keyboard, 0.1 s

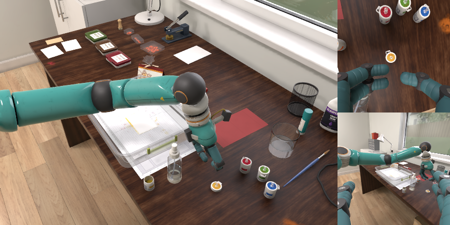R -193 431 185, 10 7 99, 99 -11 -10, 126, tips 0 -75 146, 12 74 147, -12 74 147. L 105 619 531, 28 96 -8, 36 -18 -91, 16, tips 0 18 130, 12 -15 131, -12 -15 131. Camera 724, -1 64 76, 100 1 0

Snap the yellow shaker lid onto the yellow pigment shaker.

L> d2 f10 s1 i1 q1 j4 x4 thumb 0 -3 -1 index 0 2 0 middle 0 2 0
